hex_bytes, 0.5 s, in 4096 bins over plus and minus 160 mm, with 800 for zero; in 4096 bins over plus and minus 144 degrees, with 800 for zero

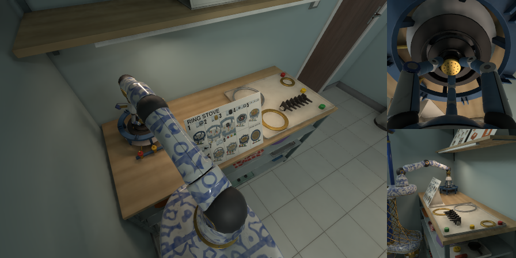R -294 706 615, 1 100 0, 36 0 93, 36, tips 0 -27 146, 21 14 146, -23 14 146. Base. Camera 1600, 0 79 61, 100 0 0

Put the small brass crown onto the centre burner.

7FF80288D800800800D9980080080080E81680C800800800800800800
